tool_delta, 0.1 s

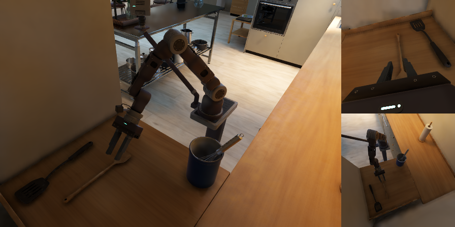R -193 660 559, -42 69 -59, -82 0 57, 37. Camera 730, 3 62 78, 100 -5 0

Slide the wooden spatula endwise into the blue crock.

R498507507494498506500
